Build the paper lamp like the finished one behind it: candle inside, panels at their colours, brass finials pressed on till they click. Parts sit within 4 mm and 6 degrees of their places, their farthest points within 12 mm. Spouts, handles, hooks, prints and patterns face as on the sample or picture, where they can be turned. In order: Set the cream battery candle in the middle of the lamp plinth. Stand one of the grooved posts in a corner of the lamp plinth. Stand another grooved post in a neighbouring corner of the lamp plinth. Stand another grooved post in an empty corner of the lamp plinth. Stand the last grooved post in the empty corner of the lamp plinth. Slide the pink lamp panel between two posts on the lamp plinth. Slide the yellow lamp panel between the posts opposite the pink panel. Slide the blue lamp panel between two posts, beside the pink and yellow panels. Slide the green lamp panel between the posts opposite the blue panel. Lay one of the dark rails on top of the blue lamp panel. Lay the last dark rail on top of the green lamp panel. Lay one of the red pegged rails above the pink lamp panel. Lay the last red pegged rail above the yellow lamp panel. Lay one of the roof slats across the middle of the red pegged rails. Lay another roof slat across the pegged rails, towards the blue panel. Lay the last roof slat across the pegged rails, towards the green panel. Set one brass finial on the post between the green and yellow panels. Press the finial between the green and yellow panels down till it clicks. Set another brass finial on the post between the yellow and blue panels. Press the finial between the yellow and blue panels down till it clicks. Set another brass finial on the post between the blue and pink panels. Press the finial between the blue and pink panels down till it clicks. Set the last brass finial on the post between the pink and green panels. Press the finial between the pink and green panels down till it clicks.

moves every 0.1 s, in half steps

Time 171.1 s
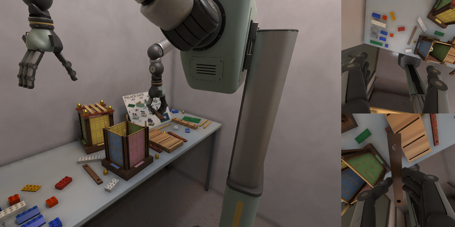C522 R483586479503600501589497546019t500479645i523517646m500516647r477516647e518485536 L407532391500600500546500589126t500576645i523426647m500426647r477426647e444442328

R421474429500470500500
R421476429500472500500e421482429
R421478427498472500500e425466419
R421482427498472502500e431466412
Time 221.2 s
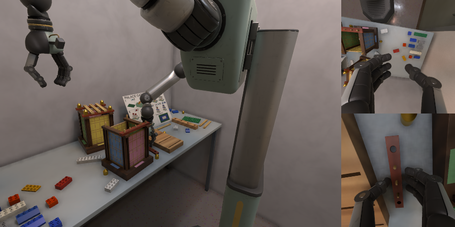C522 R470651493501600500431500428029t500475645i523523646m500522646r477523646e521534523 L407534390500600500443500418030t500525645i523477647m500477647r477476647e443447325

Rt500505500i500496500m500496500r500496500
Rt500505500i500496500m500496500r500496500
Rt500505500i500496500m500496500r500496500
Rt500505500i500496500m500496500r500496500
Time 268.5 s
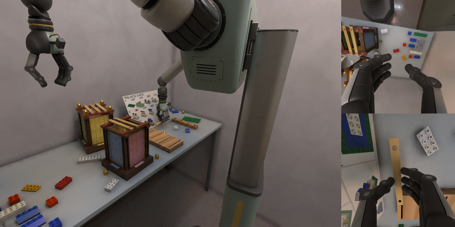C522 R488634567500600500582500443013t500483645i523514647m500515646r477515646e537509543 L407533390500600500443500418030t500525645i523477647m500477647r477476647e443447325

R473438412500468500500
R471440410498466500500
R471440410498464500500
R473442412498462500500
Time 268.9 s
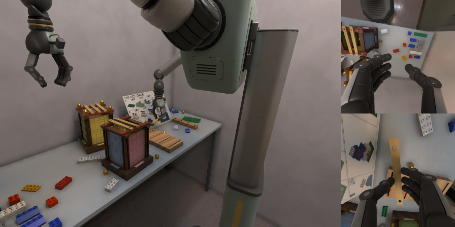C522 R482622549500600500594500465013t500483645i523514647m500515646r477515646e538499545 L407534390500600500443500418030t500525645i523477647m500477647r477476647e443447325

R473444412498462500500
R475446416500462500500
R475448418500462500500
R475450418498462498500
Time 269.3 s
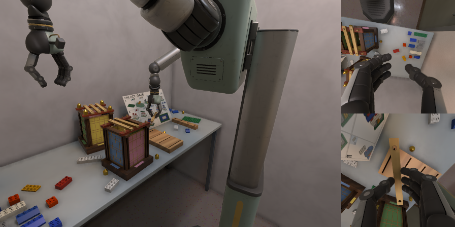C522 R476610530500600500600500494013t500483645i523514647m500515646r477515646e533493544 L407534390500600500443500418030t500525645i523477647m500477647r477476647e443447325

R477450420498464498500
R475450420500462500500
R475450420500462500500
R477450418498464500500
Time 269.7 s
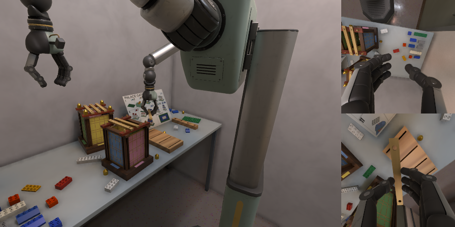C522 R470600513501600500598499522013t500483645i523514647m500515646r477515646e525487540 L407534390500600500443500418030t500525645i523477647m500477647r477476647e443447325

R477452418498464500500e450472468
R475452416500462500500e444468462
R475452414500462500500e444470458
R473452408498462498500
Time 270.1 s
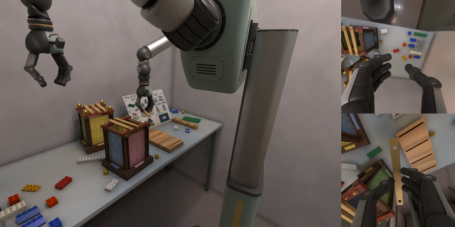C522 R465589495501600500588499548013t500483645i523514647m500515646r477515646e514480533 L407533390500600500443500418030t500525645i523477647m500477647r477476647e443447325

R471454406498464498500
R471458404500466500500
R473464406500468500500
R475474412498472500500
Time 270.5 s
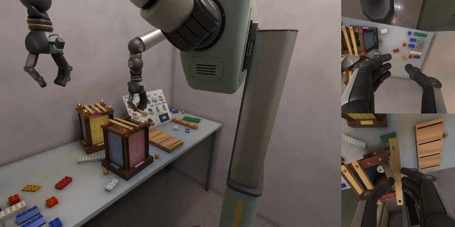C522 R458580474502600501572498569013t500483645i523514647m500515646r477515646e502475521 L407534390500600500443500418030t500525645i523477647m500477647r477476647e443447325

R481488428498478500500
R486502446500484500500
R492516462500488500500
R496524478498490502500
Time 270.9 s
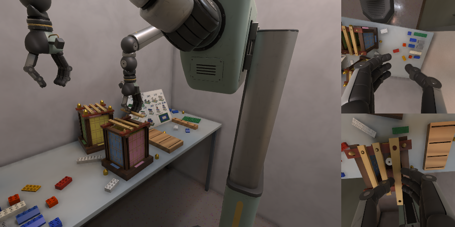C522 R454581461502600501562498578013t500483645i523514647m500515646r477515646e494476511 L407534389500600500443500418030t500525645i523477647m500477647r477476647e443447325

R500526488498492502500
R502516496
hold
hold
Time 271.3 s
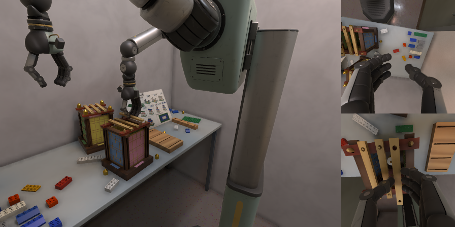C522 R453584460502600500559499581013t500483645i523514647m500515646r477515646e493479510 L407534390500600500443500418030t500525645i523477647m500477647r477476647e443447325

R502498500
R502500502
R500504506498498500500
R500508508
R502504506498498500500
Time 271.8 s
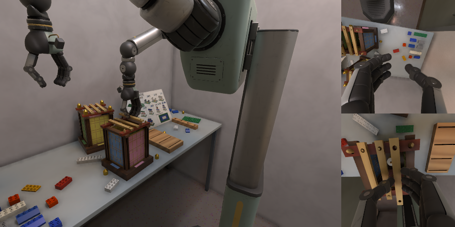C522 R453586460502600500559499581013t500483645i523514647m500515646r477515646e493479511 L407534389500600500443500418030t500525645i523477647m500477647r477476647e443447325

hold
hold
hold
hold
R502500502
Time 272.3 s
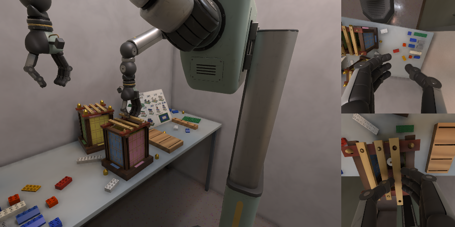C522 R453586461502600499558500581013t500483645i523514647m500515646r477515646e493479511 L407534389500600500443500418030t500525645i523477647m500477647r477476647e443447325

hold
R504500502
R504498502
R504498502
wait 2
R504500500
